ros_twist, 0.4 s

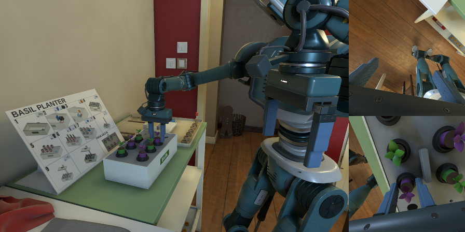R 461 -143 109, 0 0 -100, 90 -44 0, 35. L 253 329 293, 0 -1 -100, 0 -100 1, 110. Base. Camera 490 643 447, -12 -95 -30, -99 12 0

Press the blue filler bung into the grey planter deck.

right_twist: {linear: {x: -0.004, y: -0.018, z: 0.104}, angular: {x: 0.00, y: 0.00, z: 0.00}}
right_gripper: {position: 0.035}
left_twist: {linear: {x: 0.000, y: 0.000, z: 0.000}, angular: {x: 0.00, y: 0.00, z: 0.00}}
left_gripper: {position: 0.110}
cmd_vel: {linear: {x: 0.000, y: 0.000}, angular: {z: 0.000}}
